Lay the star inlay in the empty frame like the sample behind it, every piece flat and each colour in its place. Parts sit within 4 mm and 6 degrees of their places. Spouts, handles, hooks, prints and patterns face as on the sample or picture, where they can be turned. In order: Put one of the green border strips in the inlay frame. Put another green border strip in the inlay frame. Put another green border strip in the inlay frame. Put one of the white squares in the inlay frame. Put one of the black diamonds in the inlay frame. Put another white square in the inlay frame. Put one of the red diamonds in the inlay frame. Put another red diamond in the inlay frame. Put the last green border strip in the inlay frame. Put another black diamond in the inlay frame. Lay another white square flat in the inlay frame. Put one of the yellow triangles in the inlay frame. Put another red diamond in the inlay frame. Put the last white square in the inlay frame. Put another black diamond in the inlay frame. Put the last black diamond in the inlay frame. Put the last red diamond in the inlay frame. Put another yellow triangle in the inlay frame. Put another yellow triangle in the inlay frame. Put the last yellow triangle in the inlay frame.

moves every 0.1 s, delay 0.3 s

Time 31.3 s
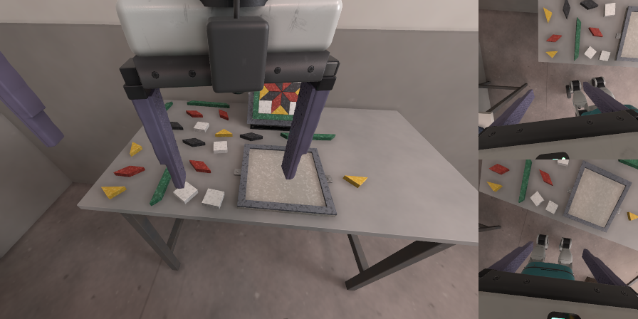C544 R499546290500600500599500511128e573490294 L420540298500600500599500511128e386484232 E494545

hold
R500498500 L500497500
R500491500e500491500 L500491500e500491500
R500483500e500482500 L500483500e500482500
R500477500e500478500 L500477500e500478500
R500475500e500478499 L500475500e501478500
R500477500e500479499 L500478500e501479500
R500479500e500480500 L500479500e500480500
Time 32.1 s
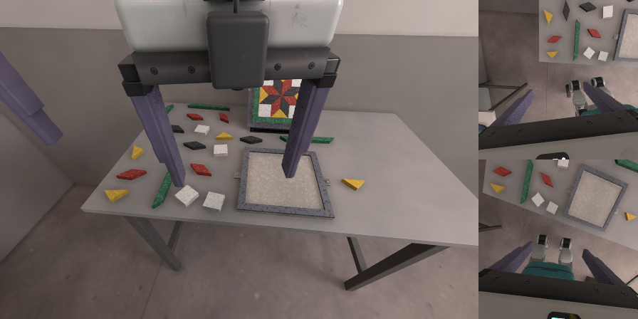C544 R499545290500600500599500511128e573491294 L420539298500600500599500511128e386485232 E494545

R500480500e500480500 L500480500e500480500
R500483500e500481501 L500483500e499481500
R500489500e501484502 L500489500e498484500
R500496500 L500496500
hold
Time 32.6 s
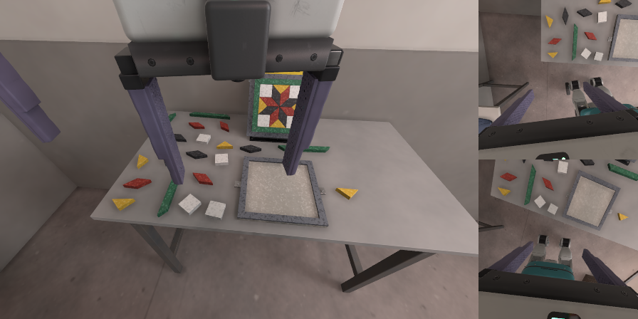C544 R499544290500600500599500511128e573491294 L420538298500600500599500511128e386485232 E494545

hold
hold
hold
R508505502500503500460 L496508498500500500460
R517511505500506500460 L490517495500500500460
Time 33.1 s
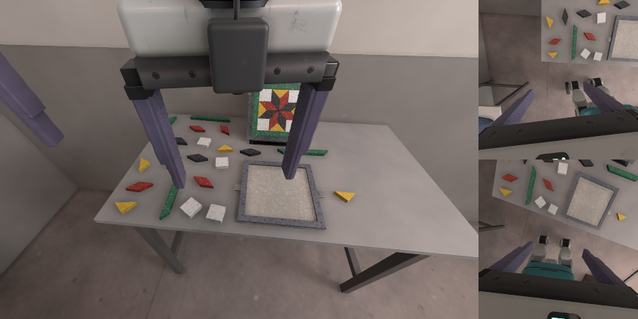C544 R499546290500600500599500511128e573490294 L420540298500600500599500511128e386485232 E494545

R527518508500509500460 L485527491500500500460
R534523509500511500500 L481535489500499500460
R539526510500513500460e540515494 L478539487500499500462
R541526511500514500462e541516491 L477541487
R542526511500514499500e539518489 L476542487
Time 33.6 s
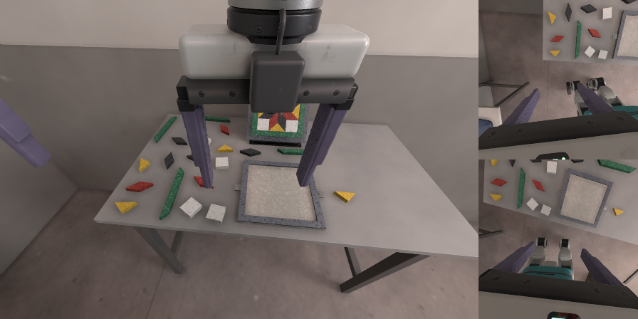C544 R508552293500600500600500501109e581493294 L415549295500600500599500512088e381489230 E494545

R542527512500514499500e538520487 L476541487
R541528512500514499500e537522485 L476541486500499501500
R541527511500513499500e535523483 L476541486
R541527511500513499500e533524481 L476542486
R541527511500514499500e531523478 L476542487
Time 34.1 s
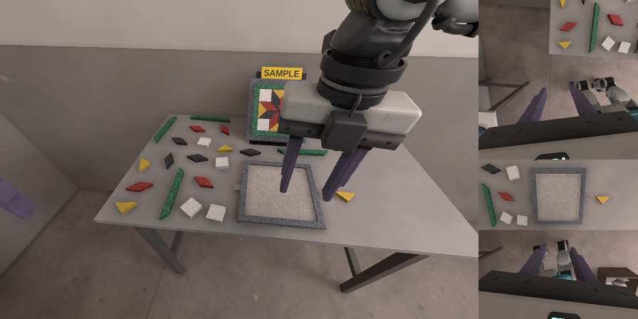C544 R531567299499600500597501474060e603504289 L402572288501600500599499512060e369508221 E494545

R542527511500514499500e528524476 L477542488499499501500e503581489
R542527512500514499500e526524475 L477542486e509556482
R542527512500514500500e522522474 L477539485499499501500e509530475
R541527511500514499500 L478535487e507513475
R541527511501514499500 L482527490e505505481
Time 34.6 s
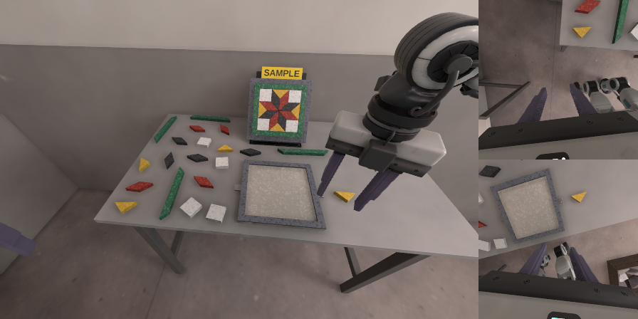C544 R554582305500600500586500450060e622517277 L389596281501600501599499514060e365549214 E494545

R541527512501514499500 L488519494e503502488
R542527512500514499500 L494509497e501500494
R541527512500513500500 L498502499500499501500e501502499
R538526511501512500500
R535523509501512499500
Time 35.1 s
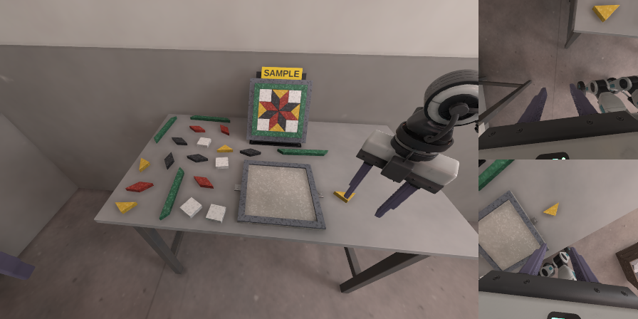C544 R577598312500600500570500428060e632529263 L380611276501600500599499514060e369558203 E494545

R527518507500509499500
R518512506500506499500
R509506503
R503501501501501500500
hold
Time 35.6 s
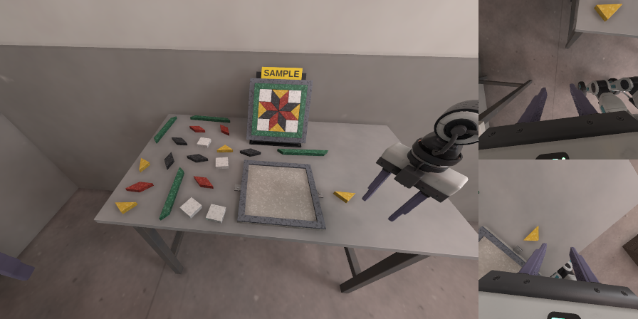C544 R595610317500600499553500415060e636534255 L380611275500600500599500515060e369559203 E494545

R500499500500500500500
hold
hold
B501500497
B503500487
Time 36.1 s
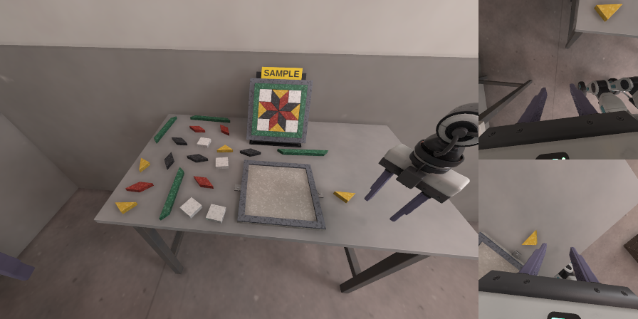C544 R597611318500600500552500414060e636535254 L380611275500600500599500515060e369559203 E494545

B506500473
L501500501 B509500459
R501501500 B511499448
L500500501 B513499439
R501500499500501500500 L500500501 B514499432
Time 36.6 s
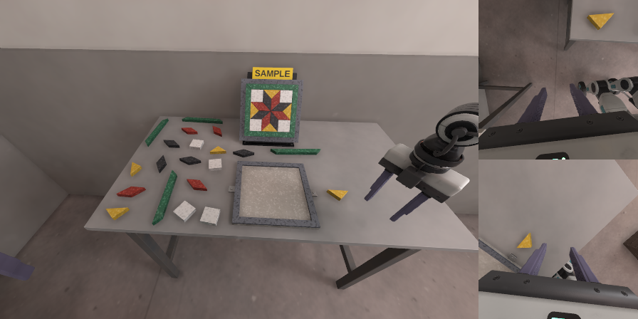C544 R597611318500600500552500414060e636535256 L380611276500600500599500515060e369559200 E494545

L500500501500501500500 B515499428
L501500500 B516499428
L501500500500500500500 B515499431
B514499435
B512499443
